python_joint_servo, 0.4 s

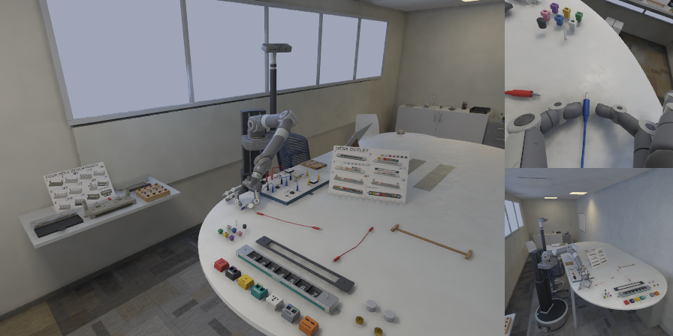R joints -25 73 -55 84 60 16 79, 813 -243 15, 48 -52 -70, -65 -75 12, 20, tips 0 -23 157, 30 125 157, 0 21 160, -30 124 157. Torso joints 973. Base. Camera 2302 -458 798, -92 17 -35, 19 98 -2
arm.servo_j([-0.434, 1.279, -0.959, 1.459, 1.050, 0.278, 1.373])
arm.gripper.move(0.020)
arm.move_thumb(0.000, -0.023, 0.157)
arm.move_index(0.030, 0.125, 0.157)
arm.move_middle(0.000, 0.021, 0.160)
arm.move_ring(-0.030, 0.124, 0.157)
torso.move(0.973)
base.move(0.000, 0.000, 0.000)

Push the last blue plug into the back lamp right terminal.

arm.servo_j([-0.429, 1.285, -0.948, 1.457, 1.059, 0.262, 1.373])
arm.gripper.move(0.011)
arm.move_thumb(0.000, -0.019, 0.158)
arm.move_index(0.030, 0.124, 0.157)
arm.move_middle(0.000, 0.016, 0.160)
